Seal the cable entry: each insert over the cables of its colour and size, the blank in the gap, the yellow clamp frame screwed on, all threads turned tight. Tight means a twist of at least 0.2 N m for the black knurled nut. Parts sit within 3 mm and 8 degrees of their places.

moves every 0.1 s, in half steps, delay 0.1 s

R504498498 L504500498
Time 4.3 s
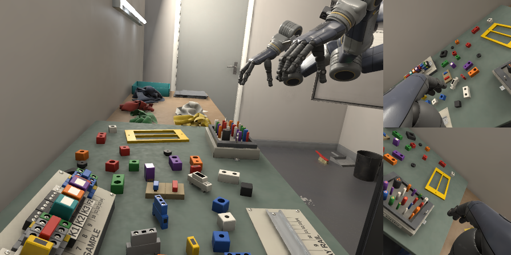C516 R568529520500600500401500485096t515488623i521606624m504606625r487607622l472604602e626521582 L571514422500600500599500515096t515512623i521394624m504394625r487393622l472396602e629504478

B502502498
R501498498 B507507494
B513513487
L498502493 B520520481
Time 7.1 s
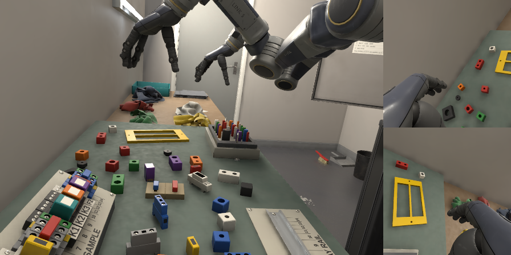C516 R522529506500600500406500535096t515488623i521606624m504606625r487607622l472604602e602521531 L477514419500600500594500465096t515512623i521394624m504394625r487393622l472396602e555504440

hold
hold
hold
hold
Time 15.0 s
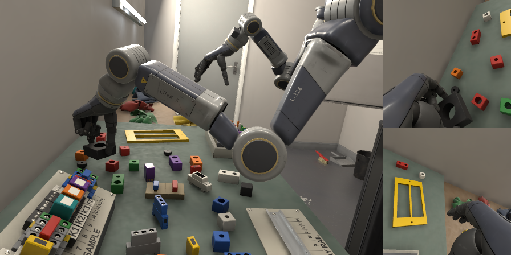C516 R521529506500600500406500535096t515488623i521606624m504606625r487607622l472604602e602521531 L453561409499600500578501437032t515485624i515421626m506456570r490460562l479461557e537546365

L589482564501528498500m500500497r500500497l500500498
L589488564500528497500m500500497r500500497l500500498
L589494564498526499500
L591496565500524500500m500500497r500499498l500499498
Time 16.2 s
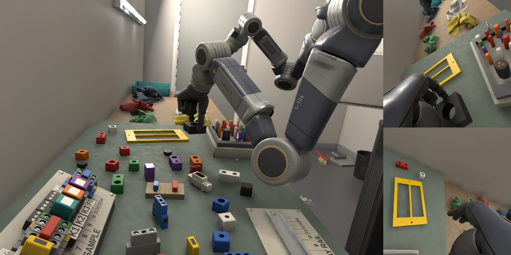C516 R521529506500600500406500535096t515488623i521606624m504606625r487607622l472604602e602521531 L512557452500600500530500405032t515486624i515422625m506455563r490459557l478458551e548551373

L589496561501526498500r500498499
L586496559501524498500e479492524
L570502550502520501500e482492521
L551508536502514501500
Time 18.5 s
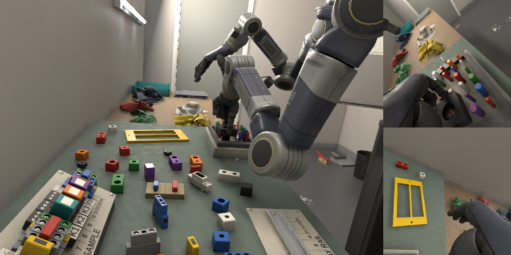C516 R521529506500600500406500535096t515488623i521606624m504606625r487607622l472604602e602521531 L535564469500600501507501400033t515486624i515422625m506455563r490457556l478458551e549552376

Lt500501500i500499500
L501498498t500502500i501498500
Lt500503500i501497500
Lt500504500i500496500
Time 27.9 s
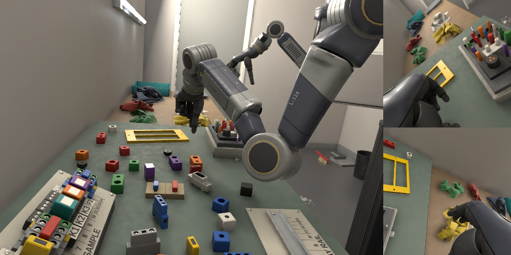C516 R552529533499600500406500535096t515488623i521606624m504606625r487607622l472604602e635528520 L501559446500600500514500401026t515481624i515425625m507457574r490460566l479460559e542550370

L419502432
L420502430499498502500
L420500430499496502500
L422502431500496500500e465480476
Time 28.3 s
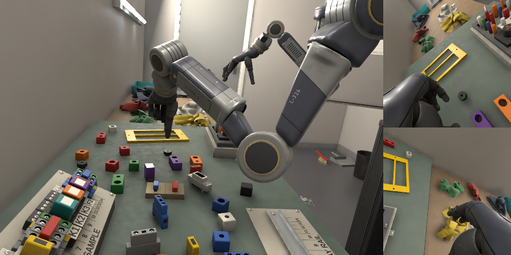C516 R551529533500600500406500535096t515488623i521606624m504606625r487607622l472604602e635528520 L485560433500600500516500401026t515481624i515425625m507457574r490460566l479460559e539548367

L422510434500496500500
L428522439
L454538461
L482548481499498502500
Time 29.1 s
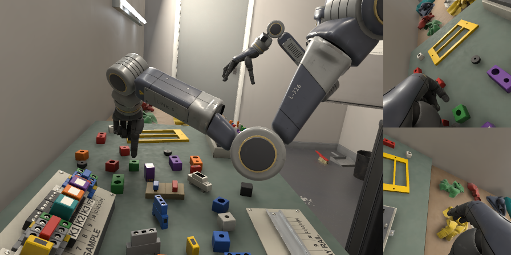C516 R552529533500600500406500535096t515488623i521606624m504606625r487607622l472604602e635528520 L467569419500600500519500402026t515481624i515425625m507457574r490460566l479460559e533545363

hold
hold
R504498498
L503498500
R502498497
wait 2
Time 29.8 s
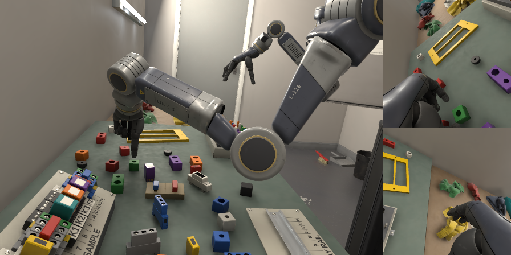C516 R552529533500600500406500535096t515488623i521606624m504606625r487607622l472604602e635528520 L467569419500600500519500402026t515481624i515425625m507457574r490460566l479460559e534545363

hold
L506514499
L507528500500504500500t500494500i500505500m500500499r500500499
L506532499t500498501i500502501m499500500r500499500
L501528498t500497500i500503500
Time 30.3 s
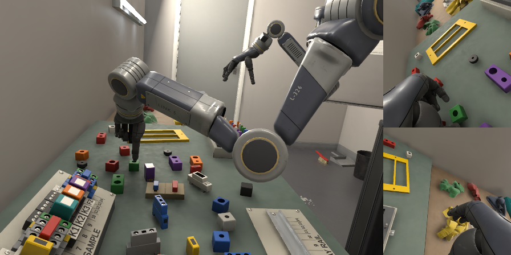C516 R552529533500600500406500535096t515488623i521606624m504606625r487607622l472604602e635528520 L468573420500600500517500401022t516479624i515427625m507457574r490460566l479460559e535546363

L501528498t500490498i501510498m500500498r500500498l500500499
L503526500t500496500i500505500m500500501r500501500l500501501
L503514500t499497500r500500501
L501504498t500501501r500500501
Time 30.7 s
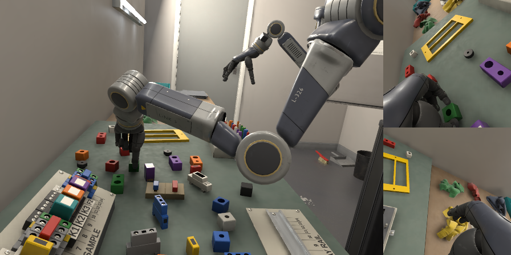C516 R552529533500600500406500535096t515488623i521606624m504606625r487607622l472604602e635528520 L468579420500600500517500401014t515474624i516433625m506457573r490460565l479461559e537547363

Lt501490498i501510497m500499498r500499498l500499498
L501494498t501482495i502518494m500500497r500500497l501500497
L501470498t502479494i503520493m500500497r500500497l501500497
L501444498m500500497r500500497l501499497
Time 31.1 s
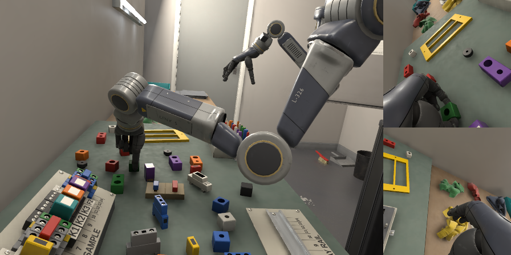C516 R552529533500600500406500535096t515488623i521606624m504606625r487607622l472604602e635528520 L468578420500600500517500401011t515472624i516435624m506457572r490460564l479461558e536546363

L505420504t502481494i502518494m500500497r500500497l501499497
L515412514m500500497r500500497
L534428535501502498500m500500497r500500497l500500498
L552452557
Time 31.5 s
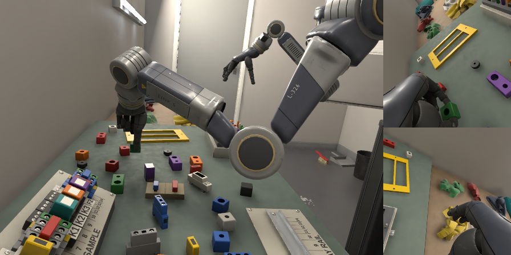C516 R552529532500600500406500535096t515488623i521606624m504606625r487607622l472604602e635528520 L470562422499600500517500401011t515471624i515435624m506457569r490460560l479460554e532544364

L563476570500504500500i503519494m500500497r500499497l500500498
L568490573
L568496576500504500500m500500497l500499498
L568498576
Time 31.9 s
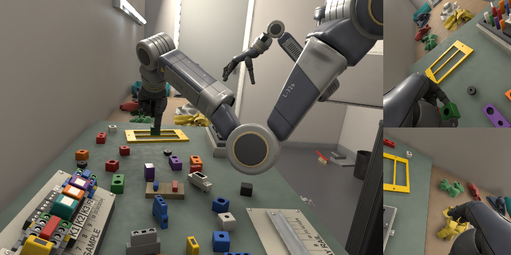C516 R552529533500600500406500535096t515488623i521606624m504606625r487607622l472604602e635528520 L484557438500600500515500401010t515471624i515434625m506457565r490459557l479460552e534545369

L566496575503502500500m500499498r500499499e504502521
L566496575503504500500
L566498575
L569496574500502500500t501482494m500499499r499499499l500499500
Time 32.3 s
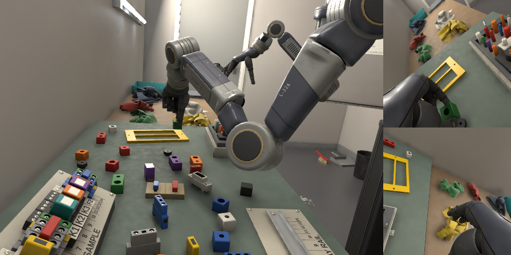C516 R552529533500600500406500535096t515488623i521606624m504606625r487607622l472604602e635528520 L496556453500600500512500401011t515471624i515434625m506456563r490458557l478459551e535546373

L568496573500504500500
L566496575
L566496575502502501500
L568496573502504501500
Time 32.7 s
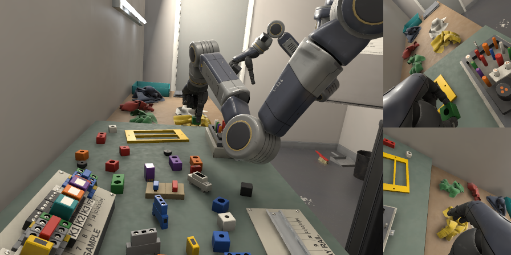C516 R552529533500600500406500535096t515488623i521606624m504606625r487607622l472604602e635528520 L513556472500600500510500401011t515471624i515435625m506455562r490458556l478458551e534544384

L566496572
L563498570501502498500
L552502557501502498500
L539506542502502501500
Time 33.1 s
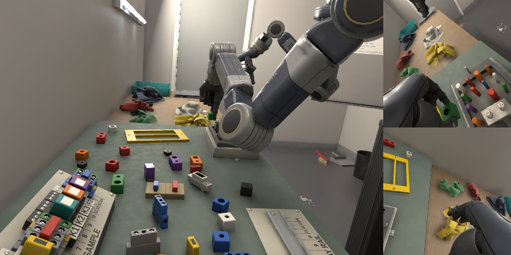C516 R552529533500600500406500535096t515488623i521606624m504606625r487607622l472604602e635528520 L527556487500600500508500400011t515471624i515435625m506455562r490458556l478458551e533540394

L520506520
L508502503
hold
hold
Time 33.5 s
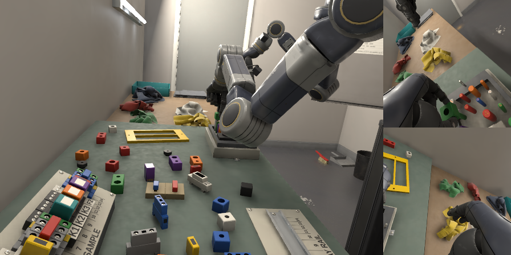C516 R552529533500600500406500535096t515488623i521606624m504606625r487607622l472604602e635528520 L531557492500600500507500400011t515471624i515435625m506455562r490458556l478458551e534540396

hold
L501498498
L501502498500502500500
L503508500500504500500
L503516500
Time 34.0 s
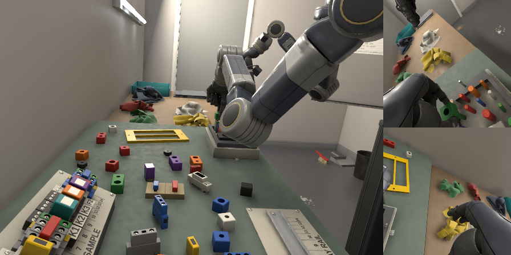C516 R552529533500600500406500535096t515488623i521606624m504606625r487607622l472604602e635528520 L531557492500600500506500400011t515471624i515435625m506455562r490458556l478458551e534540396

L503520500
L501516498t501491498i502510498
Lt501500500i500501500
Lt500502500i500499500
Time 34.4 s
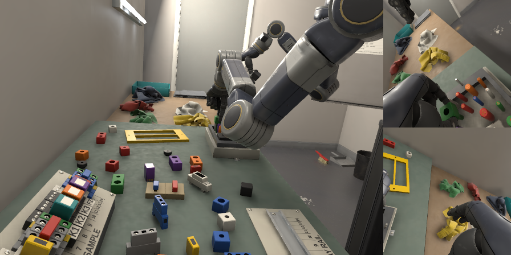C516 R552529533500600500406500535096t515488623i521606624m504606625r487607622l472604602e635528520 L531561492500600500506500400012t515471624i515434625m506455562r490458556l478458551e535541395

Lt500503500i500498500
Lt500503500i500497500
Lt500503500i500497500
Lt500503500m500501502r500501502l500501501
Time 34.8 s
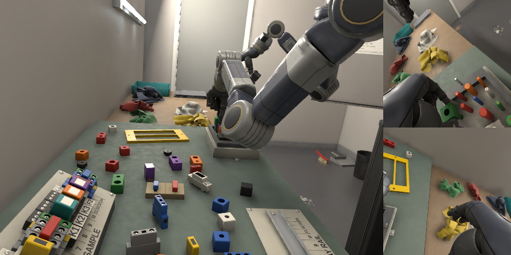C516 R552529533500600500406500535096t515488623i521606624m504606625r487607622l472604602e635528520 L531561492500600500506500400016t515474624i515432625m506455562r490458556l478458551e535541395

Lt500503500i500498500m500502507r500501504l501502503
Lm500502508l501502506
Lm500501507r500501506l500500504
Li500499500m500500503l500501503
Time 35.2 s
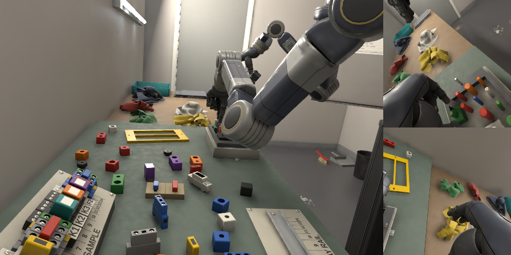C516 R552529533500600500406500535096t515488623i521606624m504606625r487607622l472604602e635528520 L531561492500600500506500400020t515478624i515429625m506457569r490459560l478460555e535541395

Lm500500502r500501505l500500502
Lm500500502r500500502
Lm500500502r500500502l501500502
Lm500500502
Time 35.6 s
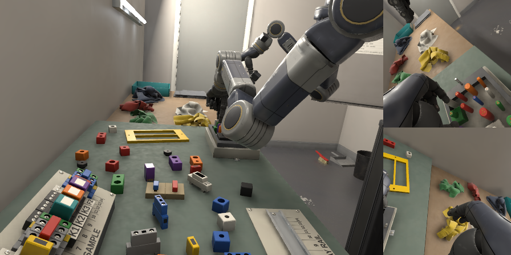C516 R552529533500600500406500535096t515488623i521606624m504606625r487607622l472604602e635528520 L531561492500600500506500400021t515478624i515427625m506457573r490460565l479460559e535541395

Lm500499502
hold
hold
L501500496
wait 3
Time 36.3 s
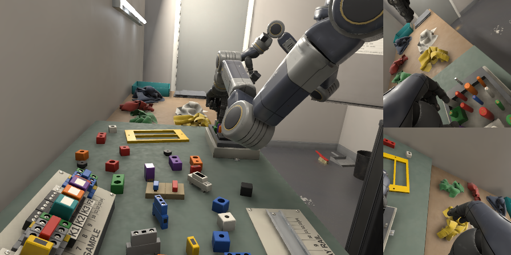C516 R552529533500600500406500535096t515488623i521606624m504606625r487607622l472604602e635528520 L531561492500600500506500400021t515478624i515427625m506457574r490460566l479461559e535541395

L486486482500502500500t500504500i500497500
L466476465500504500500
L445482444500504500500e484502465
L431498426500506500500
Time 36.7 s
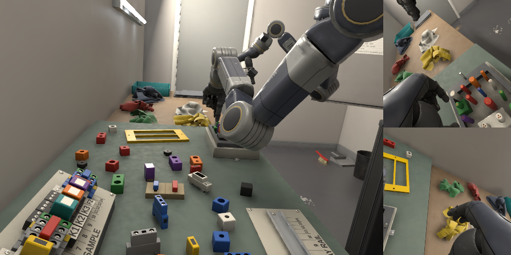C516 R552529533500600500406500535096t515488623i521606624m504606625r487607622l472604602e635528520 L524558485500600500503500400026t515481624i515425625m506456574r490460566l479461559e533541391

L423506420500508500500
L424510421500508500500
L424510421500508500500
L424512421498508499500
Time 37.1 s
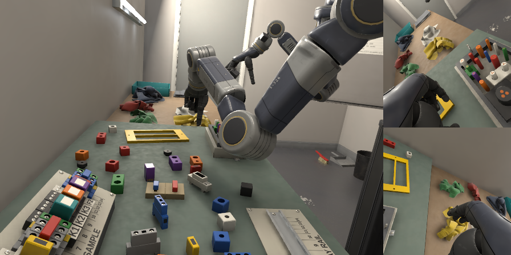C516 R552529533500600500406500535096t515488623i521606624m504606625r487607622l472604602e635528520 L507560468500600501497501400026t515482624i515425625m506456574r490460566l479461559e533544380

L423512422500506500500
L424512421500506500500
L423512420500508500500
L423512420499508502500
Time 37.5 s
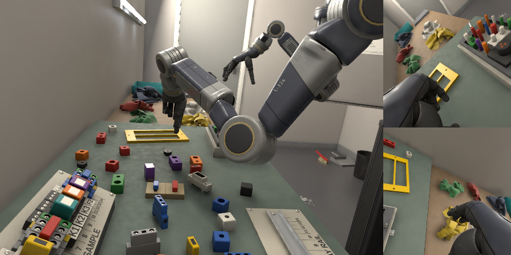C516 R552529533500600500406500535096t515488623i521606624m504606625r487607622l472604602e635528520 L492563454500600501493501400026t515482624i515425625m506456574r490460566l479461559e532544375

L424512421499506502500
L423510422500506500500
L423510422500508500500
L424512421499508502500
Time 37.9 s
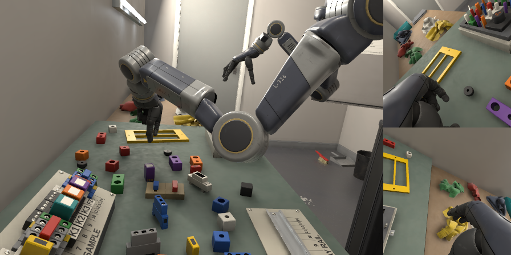C516 R552529533500600500406500535096t515488623i521606624m504606625r487607622l472604602e635528520 L472566435500600501487501401026t515482624i515425625m506456574r490460566l479461559e525539368

L424512421499506502500
L428510423500506500500e456458479
L438508436500506500500
L453506450499504502500
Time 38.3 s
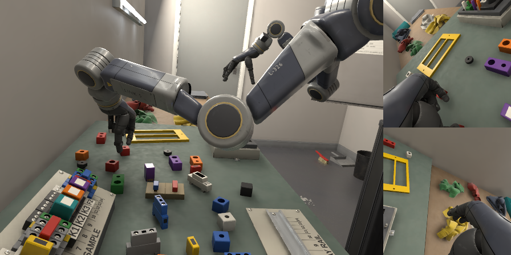C516 R552529533500600500406500535096t515488623i521606624m504606625r487607622l472604602e635528520 L458568421500600501482501402026t515482624i515425625m506456574r490460566l479461559e519533365

L476504472
L494500491
L503498500500500500500
hold
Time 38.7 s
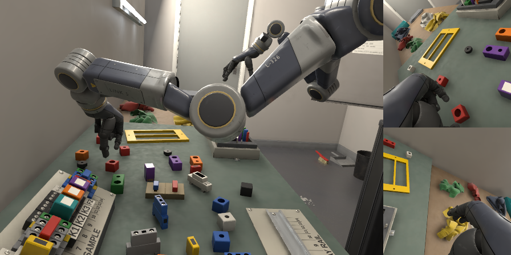C516 R552529532500600500406500535096t515488623i521606624m504606625r487607622l472604602e635528520 L453569416500600500481500402026t515482624i515425625m506456574r490460566l479461559e515529364

hold
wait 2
L502514501t500497500i500502500
L503530502t501491499i501508499m500500498r500500498l500500499
L503534502t500498500i500502500m500500499r500500501l500500501
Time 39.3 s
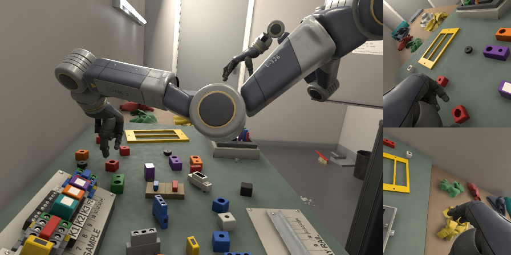C516 R552529532500600500406500535096t515488623i521606624m504606625r487607622l472604602e635528520 L453571416500600500481500402025t515480624i515425625m506456574r490460566l479461559e515529365

L503528500t501493499i501507499m500500498r500500499l500500499
L503526500t500500501i500501501m500500501r500500501l500500501
L503524500t500498501i500503501
L501516498t499499501i499502501
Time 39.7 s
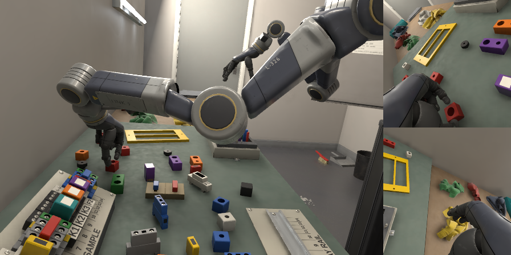C516 R552529533500600500406500535096t515488623i521606624m504606625r487607622l472604602e635528520 L453577417500600500481500402016t515475623i516431625m506456573r490460565l478461559e516530365

Lt500497501i500505500
Lt500496500i500507499
L502492497t500495500i500507500
L502470497t500494498i500506498
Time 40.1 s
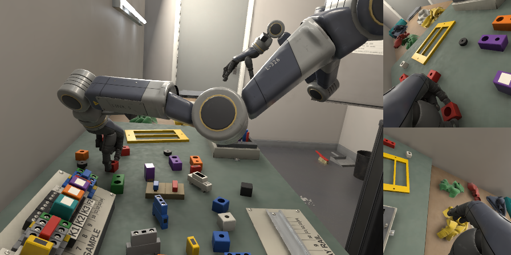C516 R552529533500600500406500535096t515488623i521606624m504606625r487607622l472604602e635528520 L453579417500600500481500402013t515474625i515434626m506456574r490460566l478461559e516531365

L506446502t501485496i502513496m500500497r500500497l501500498
L526438519500498500500t502478493i503520492
L551444536500496500500t502478493i503521493m500500497r500500497l501499497
L568462549500494500500t502478493m500500497r500500497
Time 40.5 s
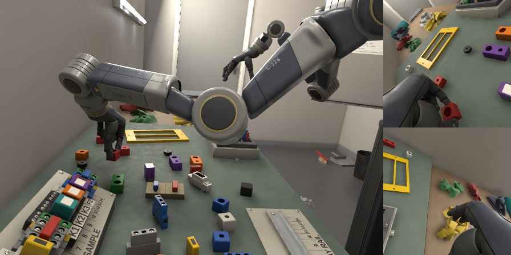C516 R552529532500600500406500535096t515488623i521606624m504606625r487607622l472604602e635528520 L457568419500600500482500402011t515472624i515436625m506456571r490460564l479461558e518533365

L580478557500494500500m500500497l501500498
L583488562500494500500i504521492m500500497r500500497l500500498
L582490561501494498500m500500497r500500497l500500498e536530509
L583490560501494498500e533524510
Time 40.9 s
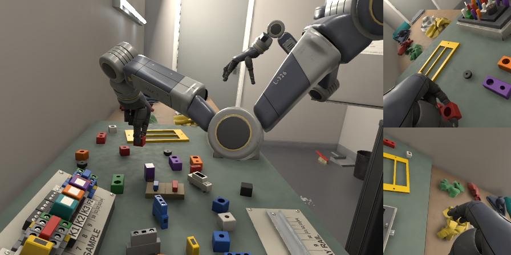C516 R552529533500600500406500535096t515488623i521606624m504606625r487607622l472604602e635528520 L474564432499600500487500401011t515472624i515436625m507456568r490460561l479460555e527541367

L583490560500492500500t502478493m500500497r500499497l500499498
L582490561500492500500
L583490560501494498500m500500497r500499498l500499498
L583490560501494498500
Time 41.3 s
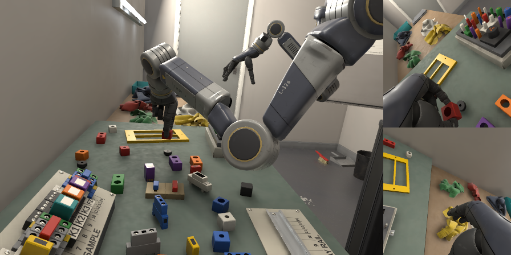C516 R552529533500600500406500535096t515488623i521606624m504606625r487607622l472604602e635528520 L492562446500600500492500400011t515472624i516436625m507456565r490459558l478459553e534545370

L582490561500494500500
L582488561500494500500t503478493m500499499r500499499l500500499
L583488560500494500500
L583490560503494500500
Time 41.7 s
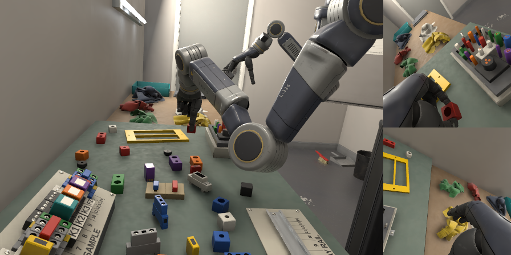C516 R552529533500600500406500535096t515488623i521606624m504606625r487607622l472604602e635528520 L510559459500600500497500400011t515472624i516436625m507456563r490458557l478459551e537547376

L583490560503494500500r499499499
L581488558500492500500
L581488558500492500500
L581490558500494500500
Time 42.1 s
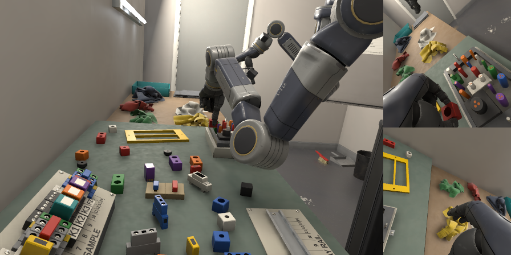C516 R552529533500600500406500535096t515488623i521606624m504606625r487607622l472604602e635528520 L528557473500600500502500400012t515472624i516436625m507455563r490457556l478459551e538546383

L580492557500494500500
L565496546503494500500
L548502533
L525504516
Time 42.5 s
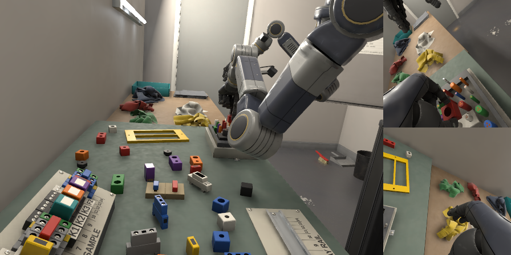C516 R552529533500600500406500535096t515488623i521606624m504606625r487607622l472604602e635528520 L543557484500600500506500400012t515472624i516436625m507455563r489457556l478459551e539544392

hold
hold
L501498496
L502498497500498500500
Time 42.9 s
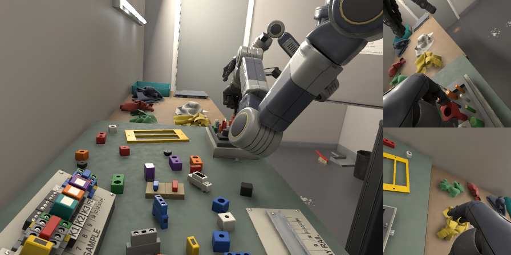C516 R552529533500600500406500535096t515488623i521606624m504606625r487607622l472604602e635528520 L545557486500600501506501400012t515472624i516436625m507455563r489457556l478459551e539544392

L501500498500494500500
L498504499500490500500
L497508500500492500500
L500512500500496500500
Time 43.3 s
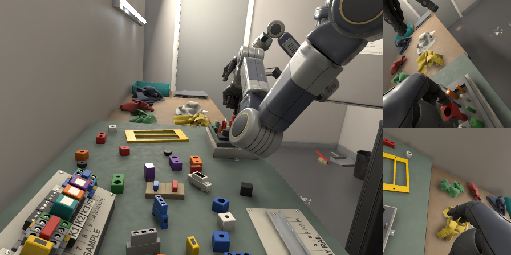C516 R552529533500600500406500535096t515488623i521606624m504606625r487607622l472604602e635528520 L545558486500600501511501401012t515472624i516436625m507455563r489457556l478459551e540545392

L501516498
L501518498t503483495i502515495
L500510497t501494499i500505499
L501504496t500501500i500499500
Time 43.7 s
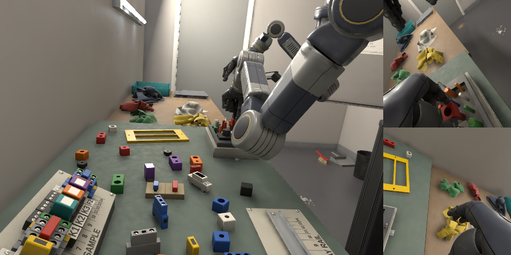C516 R552529533500600500406500535096t515488623i521606624m504606625r487607622l472604602e635528520 L545561486500600501512501401012t515472624i516436625m507455563r489457556l478459551e541545391

Lt500503500i500498500
Lt500504500i501498500
Lt500504500i500497500
Lt500504500i500495500m500501505r500500503l501501504
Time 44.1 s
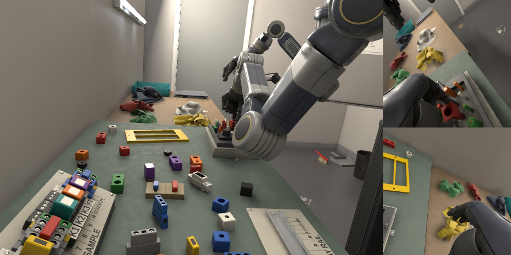C516 R552529533500600500406500535096t515488623i521606624m504606625r487607622l472604602e635528520 L545561486500600500512500401017t515475624i516433626m507455563r489457556l478459551e541546391

Li499496500m500501506r500501504l500501503
Lm500500506r501502507l501502506
Lm500500506r500501504l500500503
Lm500500505r500500504l500500503
